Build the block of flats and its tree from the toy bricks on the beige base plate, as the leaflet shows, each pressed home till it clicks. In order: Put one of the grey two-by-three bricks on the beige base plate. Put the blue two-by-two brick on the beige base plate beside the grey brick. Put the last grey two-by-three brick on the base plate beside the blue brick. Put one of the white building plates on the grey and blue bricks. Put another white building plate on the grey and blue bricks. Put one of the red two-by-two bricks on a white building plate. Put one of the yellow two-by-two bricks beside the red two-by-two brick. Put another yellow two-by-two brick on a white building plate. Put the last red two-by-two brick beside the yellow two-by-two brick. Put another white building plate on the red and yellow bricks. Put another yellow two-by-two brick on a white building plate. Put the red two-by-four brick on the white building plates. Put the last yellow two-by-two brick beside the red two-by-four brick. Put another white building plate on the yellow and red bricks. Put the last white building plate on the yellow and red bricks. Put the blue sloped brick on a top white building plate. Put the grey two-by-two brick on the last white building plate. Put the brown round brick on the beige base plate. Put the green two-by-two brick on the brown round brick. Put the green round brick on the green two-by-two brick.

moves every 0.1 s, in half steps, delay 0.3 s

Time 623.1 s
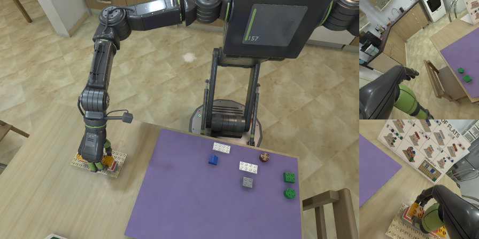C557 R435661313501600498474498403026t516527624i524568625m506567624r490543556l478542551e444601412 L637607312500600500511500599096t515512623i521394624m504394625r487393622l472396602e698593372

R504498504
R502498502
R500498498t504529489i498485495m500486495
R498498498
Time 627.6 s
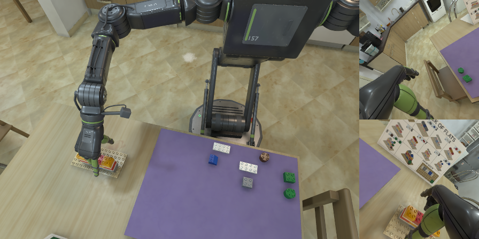C557 R435656313501600497475497403071t515488623i515604624m506543575r490540566l478539560e444600413 L637607312500600500511500599096t515512623i521394624m504394625r487393622l472396602e698593372

R504486502t500508501i500496501
R515476504t500510501i500488501
R541480509t500509501i500492501
R570494516t500507500i500499499
R589504522t500502500i500501499e497492510
R597510523t500509501i500494501r500500499l500500499e499494506
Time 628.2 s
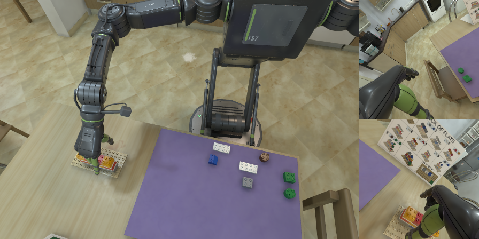C557 R436653313502600497475497403061t515495624i515598626m506544574r490540566l478539560e444599414 L637607312500600500511500599096t515512623i521394624m504394625r487393622l472396602e698593372

R603512522500502500500t500501500i500497500r500501500
R603514522r500501500
R601512522r500500501l501500500
R601512522502500500500
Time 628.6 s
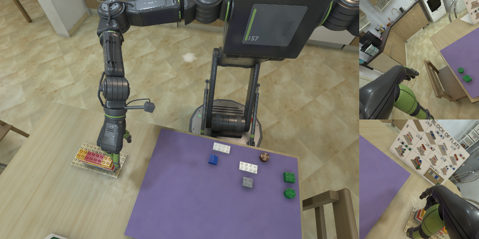C557 R454654317501600497475497403052t515501624i515593626m506544574r490540566l478539560e443598416 L637607312500600500511500599096t515512623i521394624m504394625r487393622l472396602e698593372

R601512522
R601512522
R601514522500502500500e516520448
R601514522
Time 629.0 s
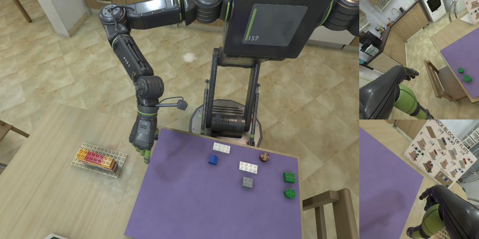C557 R480658322501600498474498403051t515501624i515592625m506544574r490540566l479539559e445602410 L637607312500600500511500599096t515512623i521394624m504394625r487393622l472396602e698593372

R601512522
R601512522502500502500
R601514522
R601514522
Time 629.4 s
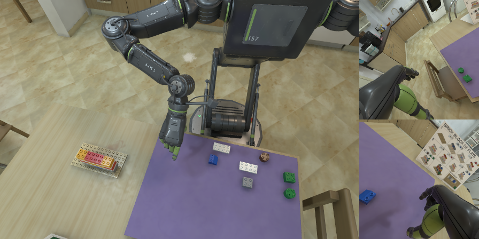C557 R499661325501600498473498404052t515501624i515592625m506544574r490540566l479539559e448606401 L637608312500600500511500599096t515512623i521394624m504394625r487393622l472396602e698594372

R597514523e564534426
R591514522500502500500
R570512516
R548514513
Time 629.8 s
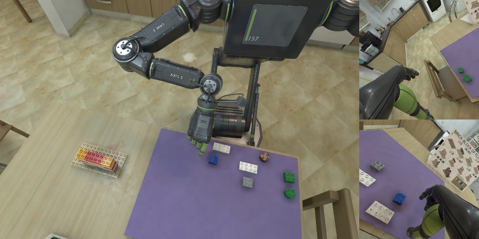C557 R522665330500600499473499404052t515501624i515592625m506544574r490540566l479539559e458615385 L637608312500600500511500599096t515512623i521394624m504394625r487393622l472396602e698594372

R523510507
R506508503
R500504502
hold
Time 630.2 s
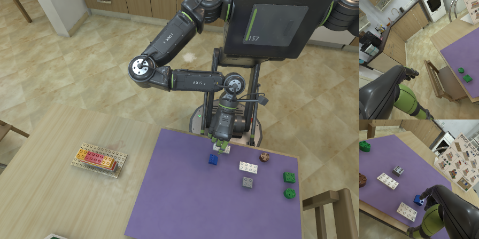C557 R539669333500600500472500404052t515501624i515592625m506544574r490540566l479539559e471622374 L637608312500600500511500599096t515512623i521394624m504394625r487393622l472396602e698593372

R498498502
hold
hold
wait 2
R496498502
